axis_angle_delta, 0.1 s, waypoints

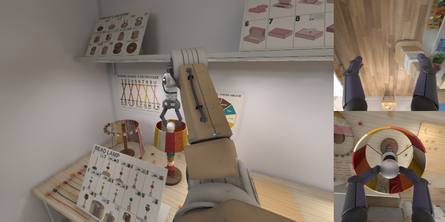R 263 -693 349, 0 0 -100, -100 -1 0, 37, tips 0 -27 146, 0 27 146. L 436 362 351, 0 0 -100, 0 -100 0, 126, tips 0 75 146, 0 -74 147. Base. Head -69 19. Camera 52 -89 650, 34 -88 -33, -93 -36 0

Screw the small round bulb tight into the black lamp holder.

right position: 0.0 -0.1 0.0; rotation: -0.01 0.00 -1.00 22.7; gripper: 2.2; thumb: 0.0 1.7 -0.5; index: 0.0 -2.5 -0.8
left position: 0.0 0.0 0.0; rotation: -0.76 -0.63 0.14 0.1
base: 0.0 0.0 0.0
head: 0.0 0.2
